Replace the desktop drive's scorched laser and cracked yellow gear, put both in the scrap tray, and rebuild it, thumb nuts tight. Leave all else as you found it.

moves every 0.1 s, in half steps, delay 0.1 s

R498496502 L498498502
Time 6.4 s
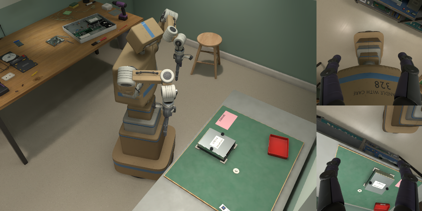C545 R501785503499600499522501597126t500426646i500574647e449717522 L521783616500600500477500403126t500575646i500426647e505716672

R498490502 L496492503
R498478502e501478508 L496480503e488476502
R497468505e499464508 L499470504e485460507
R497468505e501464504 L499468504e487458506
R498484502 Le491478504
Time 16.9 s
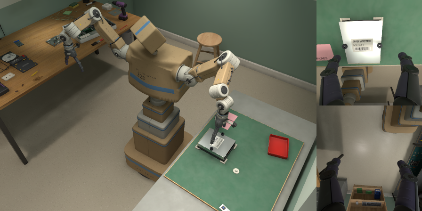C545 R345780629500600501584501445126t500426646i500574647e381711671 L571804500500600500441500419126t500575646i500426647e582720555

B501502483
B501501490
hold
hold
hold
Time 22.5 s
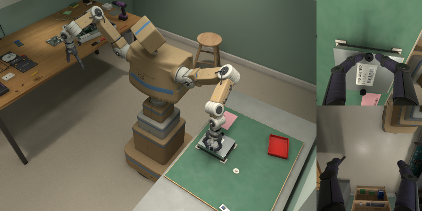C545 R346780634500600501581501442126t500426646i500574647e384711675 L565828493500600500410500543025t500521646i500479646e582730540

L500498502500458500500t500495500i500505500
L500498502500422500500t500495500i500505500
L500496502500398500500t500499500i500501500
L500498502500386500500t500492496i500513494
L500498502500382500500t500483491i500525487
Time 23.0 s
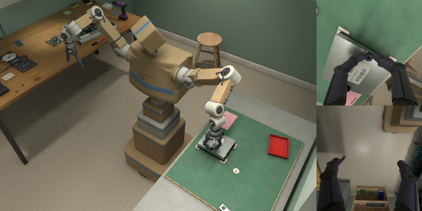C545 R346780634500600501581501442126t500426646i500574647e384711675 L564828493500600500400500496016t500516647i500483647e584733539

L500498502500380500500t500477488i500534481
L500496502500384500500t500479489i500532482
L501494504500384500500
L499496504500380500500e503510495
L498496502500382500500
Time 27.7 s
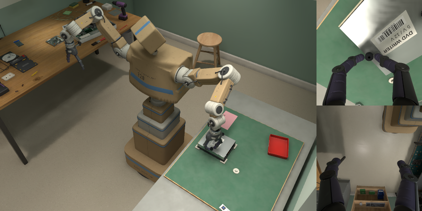C545 R346780634500600501581501442126t500426646i500574647e384711675 L565827493501600500599499517022t500520646i500481646e582730540

L500496502500620500500i500499501
L500498502500620500500
L500498502498622500500
L500496502498622500500e473480499
L501496504500620500500
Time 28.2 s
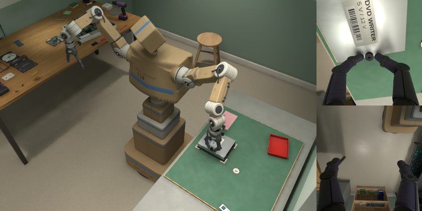C545 R346780634500600501581501442126t500426646i500574647e384711675 L565828493500600500561500421024t500521646i500480647e577725540

L500496502500622500500e494498499
L500498502500620500500
L500498502500620502500e506506499
L501496504500624500500
L500496502500620500500e502502500
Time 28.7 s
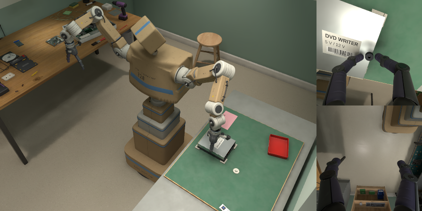C545 R346780634500600501581501442126t500426646i500574647e384711675 L565827493500600500461500408024t500521646i500480647e574723540

L500498502500620500500
L500498502500620500500e504504497
L502498502498622500500
L500496502498620502500e504502499
L501496504500614500500
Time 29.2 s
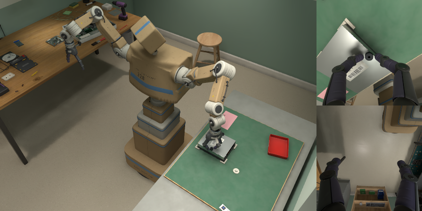C545 R346780634500600501581501442126t500426646i500574647e384711675 L565827493500600500401500490024t500521646i500480647e574723540

L500498502500598500500
L500498502500562500500
L500496502500526500500
hold
hold
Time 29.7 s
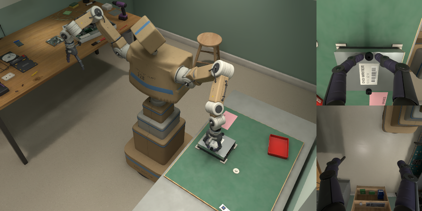C545 R346780634500600501581501442126t500426646i500574647e384711675 L565827493500600500417500556024t500521646i500480647e572722539

L500498502500500500500
hold
Lt500496501i500506500
L500498502500496500500
L500498502500474500500t500495500i500506500
L500498502500438500500t500494500i500501500
L500498502498406500500t500498499i500502499
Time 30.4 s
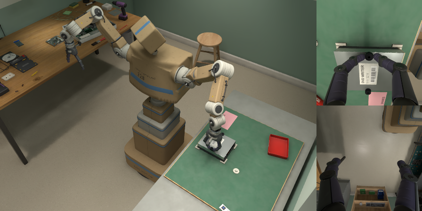C545 R346780634500600501581501442126t500426646i500574647e384711675 L565828493500600501414500550017t500517647i500484647e573722539

L500496502498390500500t500495498i500509497
L502496502500382500500t500492496i500515494
L502498502500380500500t500489495i500519492
L500496502500380500500
L500496502500378500500t500488495
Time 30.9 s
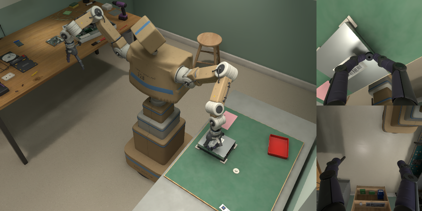C545 R346780634500600501581501442126t500426646i500574647e384711675 L565828493500600500405500470014t500516646i500485647e579726540

L500496502502380500500
L500496502500378500500
L500496502500380498500
L500496502500380500500
L500496502500380500500
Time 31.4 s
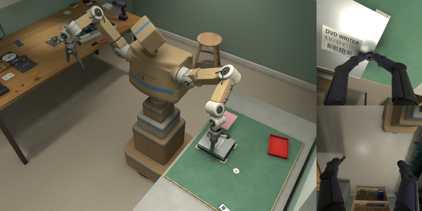C545 R346780634500600501581501442126t500426646i500574647e384711675 L565828493500600500490500400013t500515646i500486647e584732540

L500496502500380500500
L500496502502378500500
L500496502500378500500
L500496502500378500500
L501496504500380500500e500504498
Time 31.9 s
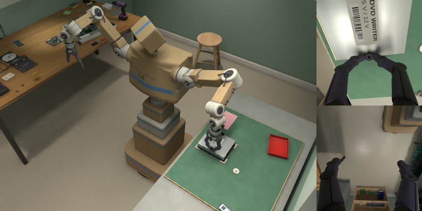C545 R346780634500600501581501442126t500426646i500574647e384711675 L565828493500600500582500443013t500515646i500485647e587737539

L501496504500378500500
L501496504500380500500e495498497
L500496502500380500500e495498497
L500496502500380500500e495496497
L501496504500382500500e498498498
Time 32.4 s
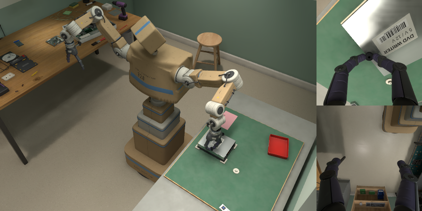C545 R346780634500600501581501442126t500426646i500574647e384711675 L565828493500600500590500544013t500515646i500485647e588738539

L501496504500378500500
L498496502500378500500e496496499
L498496502500380500500
L498496502500382500500
L500496502498390500500e508514499
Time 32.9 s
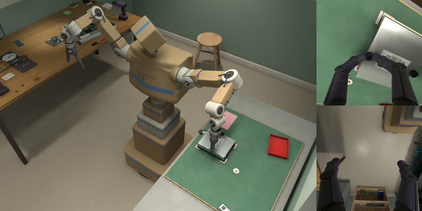C545 R346780634500600501581501442126t500426646i500574647e384711675 L565827493501600500506500600013t500515646i500485647e587738539

L500496502498418500500e500500500
L498496502500458500500
hold
L500496502
L500496502498500500500
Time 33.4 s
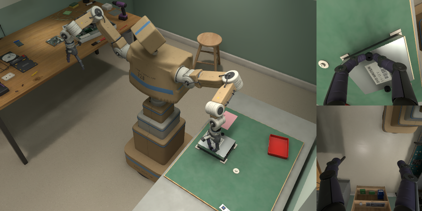C545 R346780634500600501581501442126t500426646i500574647e384711675 L565828493500600501450500587013t500515646i500485646e588740539

hold
hold
hold
L500496502500502500500t500494498i500509497
L500496502500510500500t500499500i500501500
L500496502500544500500t500502500i500498500
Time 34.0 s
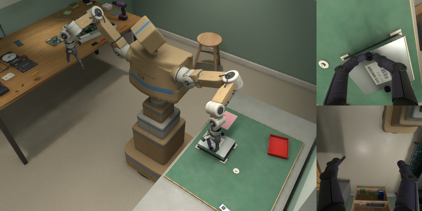C545 R346780634500600501581501442126t500426646i500574647e384711675 L565827493500600500450500587013t500515646i500485647e588740539

L498496502500580500500t500504500i500496500
L501498504500606500500t500504499i500496499
L501498504500618500500i500497500
L501496504500618500500t500501500i500498500e484476501
L500496502500618500500
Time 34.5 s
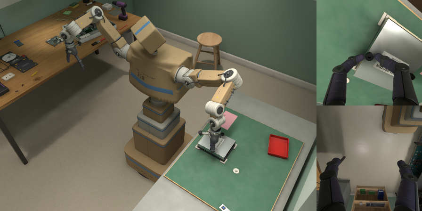C545 R346780634500600501581501442126t500426646i500574647e384711675 L565827493500600500518500598023t500520646i500481646e587737539

L500496502500622500500i500499500
L500498502500620502500
L500498502500620502500e480476500
L500496502500622500500
L501496504498622500500
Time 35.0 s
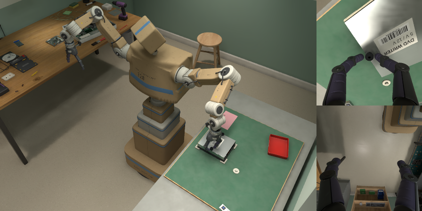C545 R346780634500600501581501442126t500426646i500574647e384711675 L565828493500600500594500533024t500521646i500480647e583731540

L501496504498622500500
L500496502500620500500
L502496502500622500500
L500498502500622500500
L500498502498620500500
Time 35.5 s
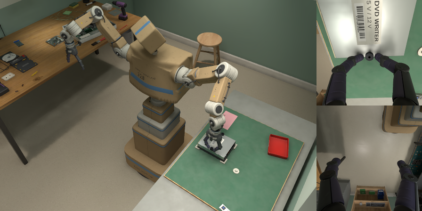C545 R346780634500600501581501442126t500426646i500574647e384711675 L565827493500600500573500432024t500521646i500480647e578726540

L500496502498622500500e486490499
L500496502500620500500
L501498504500620500500e496500499
L500498502500620500500e502502500
L500496502498620500500e504504499
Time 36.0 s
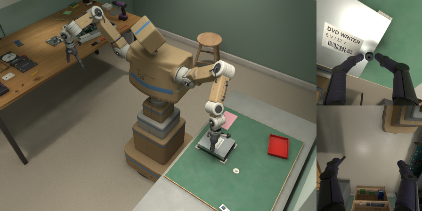C545 R346780634500600501581501442126t500426646i500574647e384711675 L565827493500600500476500403024t500521646i500480647e574723540

L500496502500622500500e498498498
L501498504500622500500e498500498
L500498502500620500500e502502498
L500498502500624500500
L500496502500622500500e489494498
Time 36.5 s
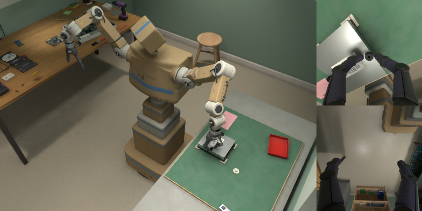C545 R346780634500600501581501442126t500426646i500574647e384711675 L565827493500600500404500473024t500521646i500480647e575724540

L500496502500612500500
L500496502500600502500
L502498502500564500500
L502498502500526500500
hold
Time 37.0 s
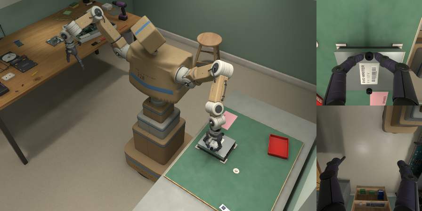C545 R346780634500600501581501442126t500426646i500574647e384711675 L565827493500600501419500558024t500521646i500480647e571722539

L500496502
Lt500495500i500505500
L500498502498498500500
L500498502498490500500t500495500i500505500
L500498502500456500500t500500499i500502500
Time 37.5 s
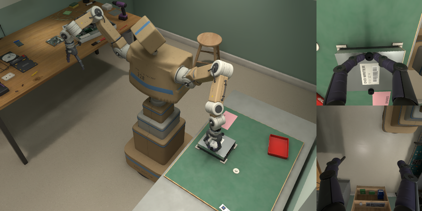C545 R346780634500600501581501442126t500426646i500574647e384711675 L565827493500600500419500559018t500517646i500483647e571722539

L500498502500420500500t500496498i500506497
L500498502500396500500t500492497i500512495
L501496504500384500500t500489496i500516493
L501496504500378500500i500515494
L500496502500380500500
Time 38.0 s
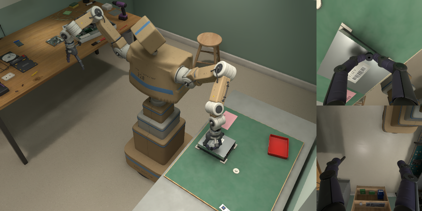C545 R346780634500600501581501442126t500426646i500574647e384711675 L565827493500600500401500484014t500515645i500485646e576724540

L500496502500378500500t500490496
L500496502500378500500
L498496502500380500500
L498496502500378500500
L498496502500378500500
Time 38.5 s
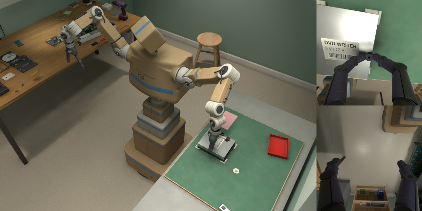C545 R346780634500600501581501442126t500426646i500574647e384711675 L565827493500600500467500406013t500515645i500485646e582729540

L500496502500380500500
L500496502502378500500
L498496502502378500500
L498496502500378500500
L500496502500380500500e508514497
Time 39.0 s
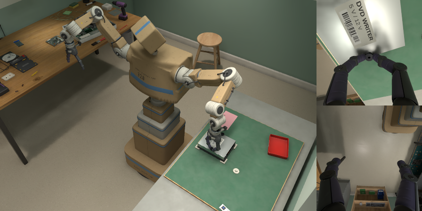C545 R346780634500600501581501442126t500426646i500574647e384711675 L565827493500600500567500425013t500515645i500485646e586735539

L500496502500380500500
L498496502500380500500
L498496502500378500500e499504496
L500496502500376500500
L500496502500380500500e493494497
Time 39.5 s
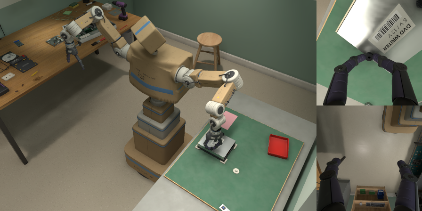C545 R346780634500600501581501442126t500426646i500574647e384711675 L565827493500600500597500522013t500515645i500485646e588739539

L500496502500380500500
L500496502500380500500e493494497
L500496502500378500500
L500496502500378500500e500502498
L500496502500382500500e498498498
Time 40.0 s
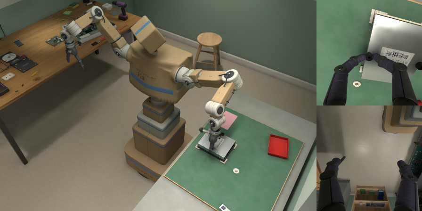C545 R346780634500600501581501442126t500426646i500574647e384711675 L565827493500600500527500596013t500515645i500485646e588739539

L500496502500388500500
L500496502500398500500
L500496502500436500500e504506499
hold
L501496504
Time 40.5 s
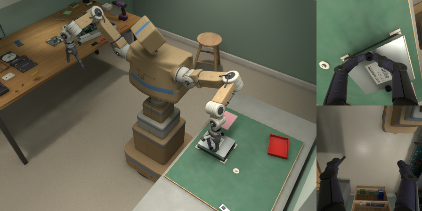C545 R346780634500600501581501442126t500426646i500574647e384711675 L565827493500600501451499587013t500515645i500485646e589740539

L501496504498500500500
hold
L500496502500500500500
hold
hold
